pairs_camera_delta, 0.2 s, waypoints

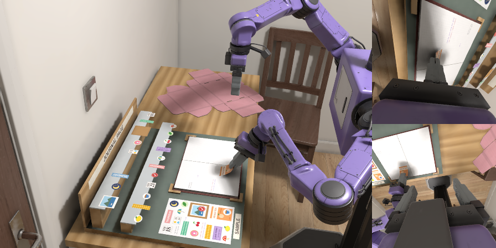R 176 -137 1384, -2 84 55, 18 -54 82, 94. L 162 139 1349, -50 67 54, -85 -51 -15, 0. Base. Camera 919, 2 -84 -55

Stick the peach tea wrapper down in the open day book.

R: position x=-1 y=+0 z=+1 | L: position x=-1 y=+14 z=+10 rotation rx=-5.2 ry=+15.0 rz=-23.6 grip=-1 | base forward=+0 left=+0 turn_left=+0.1
